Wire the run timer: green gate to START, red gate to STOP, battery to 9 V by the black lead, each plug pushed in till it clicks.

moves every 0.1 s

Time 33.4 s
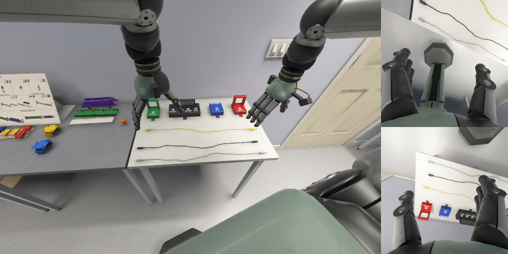C547 R576588353500600500408500460126t500425645i523574647m500574647r477574647e614498290 L475575335500600500592500539126t500576645i523426647m500426647r477426647e430494275

R499499498 L499499498
B504498495
B513492482
B526485464
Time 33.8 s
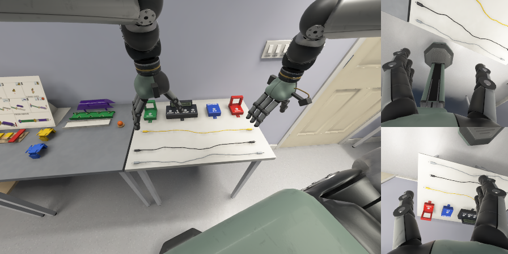C547 R576587354500600501408501460126t500425645i523574647m500574647r477574647e614498293 L475575336500600501592499539126t500576645i523426647m500426647r477426647e430494275

R502502504 B537478449
B544474440
L502501503 B547471436
B545472438
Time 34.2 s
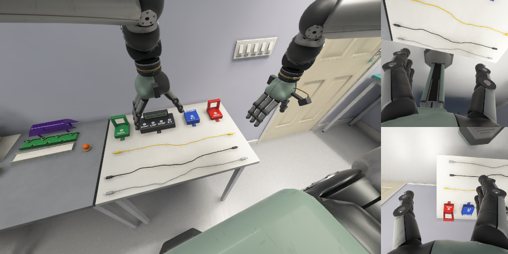C547 R576589354500600500408500460126t500425645i523574647m500574647r477574647e612498289 L475576335500600499592500539126t500576645i523426647m500426647r477426647e429494269

B539476445
B530482457
B519489473
B507496489
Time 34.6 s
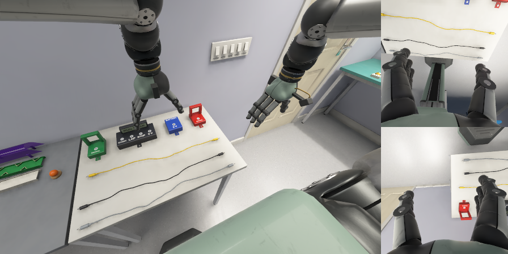C547 R575588352500600500408500460126t500425645i523574647m500574647r477574647e613498288 L475575334500600500592501539126t500576645i523426647m500426647r477426647e428493272

hold
hold
hold
hold
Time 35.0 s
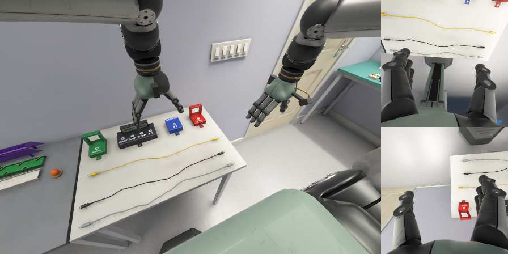C547 R576588354500600501408500460126t500425645i523574647m500574647r477574647e615498291 L475575336500600500592500539126t500576645i523426647m500426647r477426647e430494276

hold
hold
hold
hold
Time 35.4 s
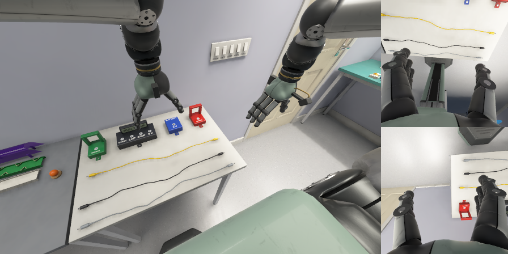C547 R576588353500600500408500460126t500425645i523574647m500574647r477574647e614498290 L475575335500600500592500539126t500576645i523426647m500426647r477426647e430494275

hold
R500498499 L500498499
R500493500e499494502 L500493499e503495502
R500485499e499485502 L499486499e502486502
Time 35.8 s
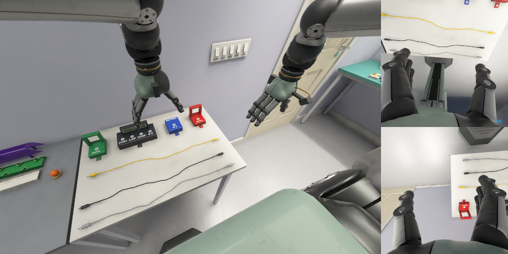C547 R576588354500600500408500460126t500425645i523574647m500574647r477574647e614499290 L475575335500600500592500539126t500576645i523426647m500426647r477426647e430495275

R499480498e499480502 L499480498e501481502
R499480497e500481503 L499481497e501482502
R499486498e500487503 L499486498e502487502
hold
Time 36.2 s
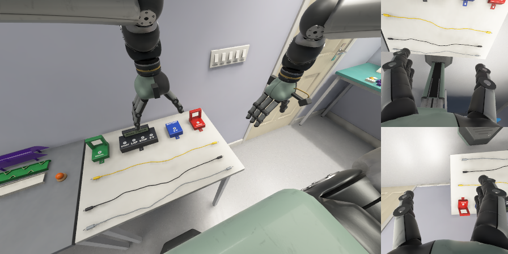C547 R576589354500600500408500460126t500425645i523574647m500574647r477574647e614499291 L475575336500600500592500539126t500576645i523426647m500426647r477426647e430494275

R500499499 L500499499
hold
hold
hold
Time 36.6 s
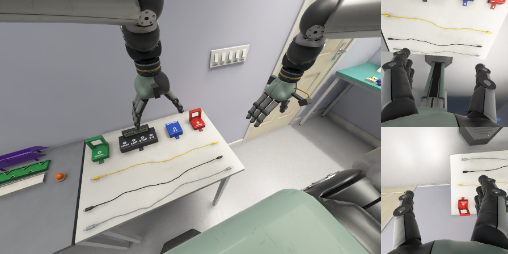C547 R576588353500600500408500460126t500425645i523574647m500574647r477574647e614498290 L475575335500600500592500539126t500576645i523426647m500426647r477426647e430494275

Li500499500r500499500
Li500494497r500494497
Li500484492r500484492
Li500480489r500480489
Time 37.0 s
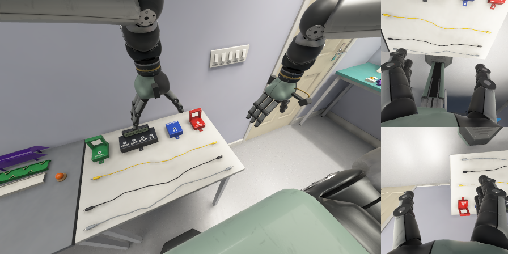C547 R576588353500600500408500460126t500425645i523574647m500574647r477574647e614498290 L475575335500600500592500539126t500576645i523417643m500426647r477417643e430494275

hold
Li500487491r500487491
Li500490492r500490492
hold
